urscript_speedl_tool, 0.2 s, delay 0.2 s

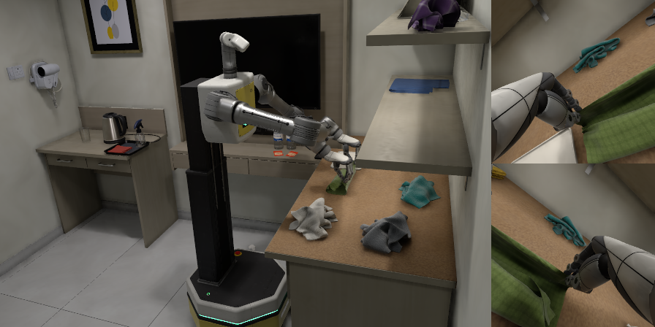R 404 814 1820, 19 98 -8, 90 -20 -38, 0, tips 17 40 134, 27 51 135, 8 53 136, -11 51 132. L 495 816 2028, 18 98 -8, -91 20 37, 0, tips 17 -40 134, 25 -53 135, 5 -51 135, -12 -51 131. Base. Camera 887, -2 36 93, 100 7 0

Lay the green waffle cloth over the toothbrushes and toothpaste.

speedl(in_tool([0.000, -0.054, -0.013, -0.20, -0.01, 0.00]), a=5) # right
rq_move(255) # right
set_thumb([0.000, 0.000, 0.000]) # right
set_index([0.000, 0.000, 0.000]) # right
set_middle([0.000, 0.000, 0.000]) # right
set_ring([0.000, 0.000, 0.000]) # right
speedl(in_tool([0.001, 0.051, -0.013, 0.20, 0.02, -0.01]), a=5) # left
rq_move(255) # left
set_thumb([0.000, 0.000, 0.000]) # left
set_index([0.000, 0.000, 0.000]) # left
set_middle([0.000, 0.000, 0.000]) # left
set_ring([0.000, 0.000, 0.000]) # left
set_base([0.000, 0.000, 0.00])
